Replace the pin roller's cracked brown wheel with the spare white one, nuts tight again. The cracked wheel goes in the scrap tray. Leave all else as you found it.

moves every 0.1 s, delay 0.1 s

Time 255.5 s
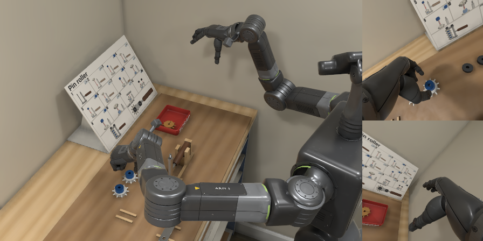C540 R523694582470592524427462557096t515488623i521606624m504606625r487607622l472604602e594726561 L456760498506599515593500462028t515483624i515423625m507457574r490460566l479461559e493691406

L503519500
L502509500
L501502500
hold
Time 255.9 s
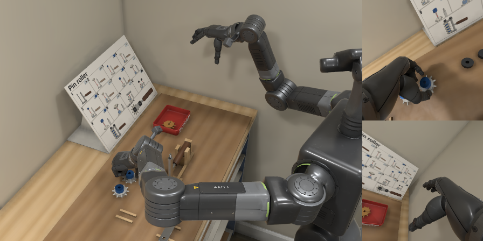C540 R523694582470592524427462557096t515488623i521606624m504606625r487607622l472604602e595726560 L457767498506599514593500462028t515483624i515423625m507457574r490460566l479461559e493694408

hold
Lt500494500i500505500
Lt500489500i500511500
Lt500488500i500511500
Lt500489500i500511500
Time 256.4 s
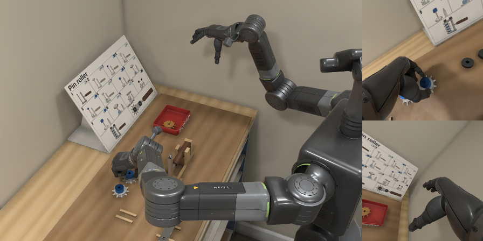C540 R523694582470592524427462557096t515488623i521606624m504606625r487607622l472604602e595726560 L457767498506599515593500462018t515477624i515430625m507457574r490460566l479461559e493694408

Li501509500
Lt500495498i501508498m500500499
Lt501486495i502515494m500500497r500500497l500499498
Lt502479492i503521491l501500497
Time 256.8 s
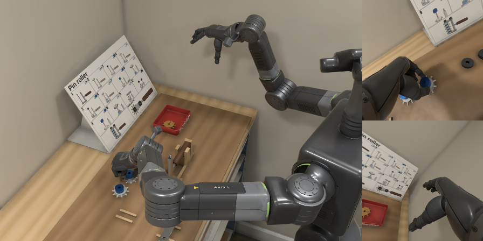C540 R523694582470592524427462557096t515488623i521606624m504606625r487607622l472604602e595726560 L457767498506599515593500462014t515474625i515435626m507457574r490460566l479461559e493694408

L501494500t503478493i503519493m500500497r500500497
L501484500t503477493i503520493m500500497r500500497l501499498
L501471500m500500497r500500497l500500498
L501458500m500500497l500500498e501480496
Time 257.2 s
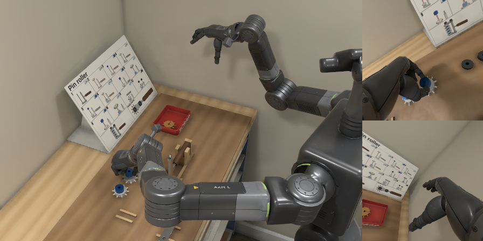C540 R523694582470592524427462557096t515488623i521606624m504606625r487607622l472604602e595726560 L457764498506599515593500462012t514473624i515436625m507456570r490460562l479461556e493693408

L502450500m500500497r500500497l500500498e503476495
L502445499e504475494
L507447496m500500497r500499497l500499498
L516451491
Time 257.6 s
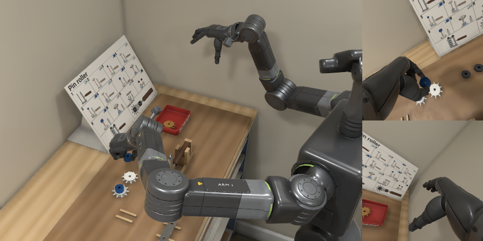C540 R523694582470592524427462557096t515488623i521606624m504606625r487607622l472604602e595726561 L457744498505599515593501462012t514473624i515436625m507456566r491460559l479460553e494685405

L526462484
L537473477m500499498r499499499l500499499
L544485472e508492471
L546491471
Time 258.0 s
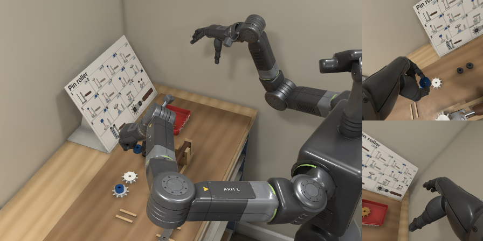C540 R523694582470592524427462557096t515488623i521606624m504606625r487607622l472604602e595726560 L469730491505599515593501462012t514473624i515436625m507456564r490459557l479459552e496679397

L543496473499501499500r500498499l500499499
L537501477
L526507484
L515513491
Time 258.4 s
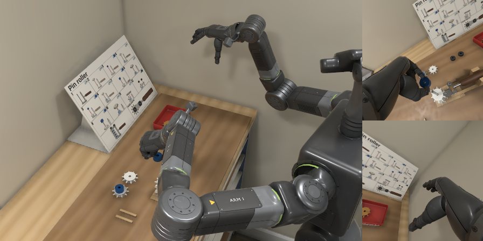C540 R523694582470592524427462557096t515488623i521606624m504606625r487607622l472604602e595726560 L484729481506599515592501461013t514473624i515436625m507455563r490457556l478458551e500678385

L507513496
hold
L502500500
hold
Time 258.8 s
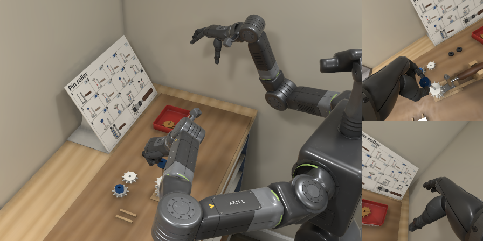C540 R523694582470592524427462557096t515488623i521606624m504606625r487607622l472604602e595726560 L487733479506599514592500461013t514473624i515436625m507455563r490457556l478458551e500681384

hold
hold
L502501501
L502503501
L502503501
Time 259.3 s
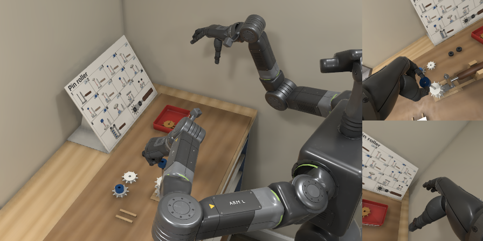C540 R523694582470592524427461557096t515488623i521606624m504606625r487607622l472604602e595726560 L487733479506599514592500461013t514473624i515436625m507455563r490457556l478458551e500681384

L501502500
L501502500
L501503500
L502503500
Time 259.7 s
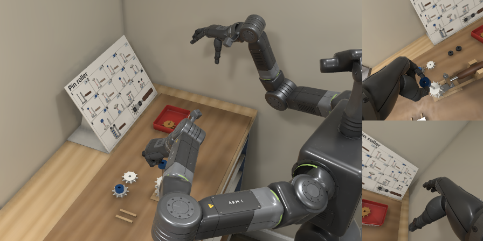C540 R523694582470592524427462557096t515488623i521606624m504606625r487607622l472604602e595726560 L487735480506599514592500461013t514473624i515436625m507455563r490457556l478458551e500681384

L502503500
L502504500
L501505500
L501504500t504477493
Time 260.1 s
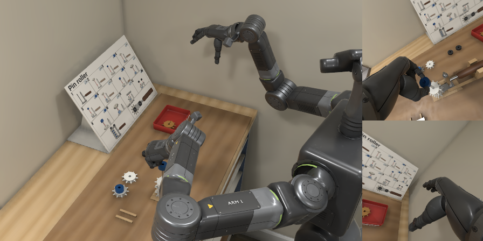C540 R523694582470592524427462557096t515488623i521606624m504606625r487607622l472604602e595726560 L487737480506599514592500461013t514473624i515436625m507455563r490457556l478458551e499682384

L501503500
hold
L502500500
hold
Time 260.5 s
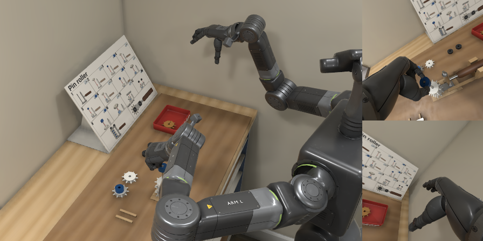C540 R523694582470592524427462557096t515488623i521606624m504606625r487607622l472604602e595726560 L487739480506599514592500461012t515473624i515435625m507455563r490457556l478458551e499683384

hold
hold
L501509500e499501501
L501519500e498505501
L501527500e497509503
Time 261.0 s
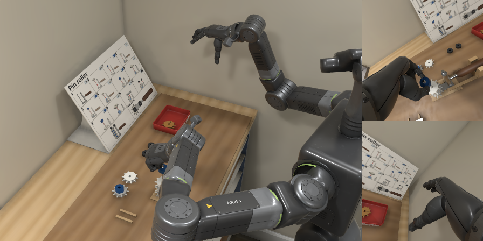C540 R523694582470592524427462557096t515488623i521606624m504606625r487607622l472604602e595726560 L487741480506599514592500461012t515473624i515435625m507455563r490457556l478458551e499683384

L501529499e497512503
L501521500e498507504
L502514500
L502505500
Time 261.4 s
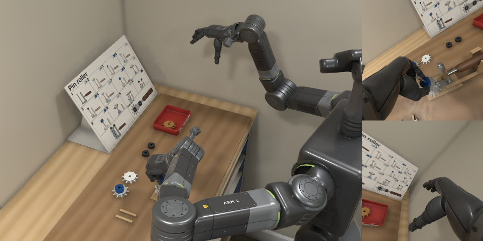C540 R523694582470592524427462557096t515488623i521606624m504606625r487607622l472604602e595726560 L487752480506599514592500461012t515473624i515435625m507455563r490457556l478458551e498686386

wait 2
L501499500
hold
Lt501488497i501511497
Lt500501500i500501500
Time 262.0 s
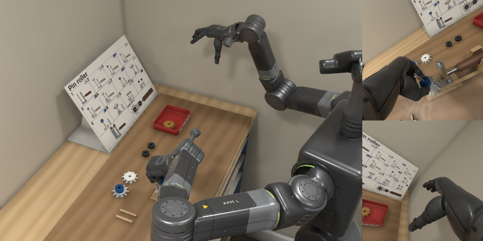C540 R523694582470592524427462557096t515488623i521606624m504606625r487607622l472604602e595726561 L487753480506599514592500461013t515473624i515435625m507455563r490457556l478458551e498687386

Li500499500
Lt500501500i500499500
Lt500501500i500498500
Lt500502500i500498500
Lt500509500i500491500m500501504r500500503l500501503
Lt500513500i500486500m500500506r500501504
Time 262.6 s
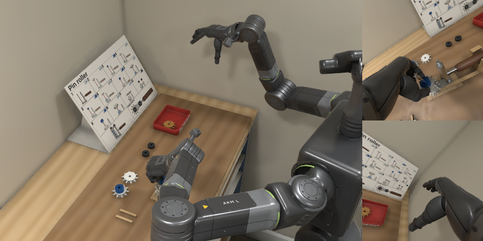C540 R523694582470592524427462557096t515488623i521606624m504606625r487607622l472604602e595726561 L487753480506599514592500461017t515476624i515432625m507455563r490457556l478458551e498687386

Lt500515500i500484500m499500507r500502507l501502506
Lm499500506l500501503
Lm499501505r500500503l500500503
Lr500500502l500500502
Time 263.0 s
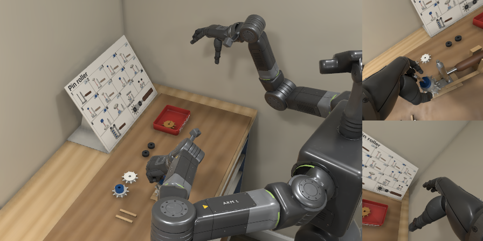C540 R523694582470592524427462557096t515488623i521606624m504606625r487607622l472604602e595726561 L487753480506599514592500461040t515490624i515416625m506456570r490459562l478460556e498687386

Lm500500502r500500502
hold
Lr500500502l500500501
Lr500501501
L501494500
L501485500
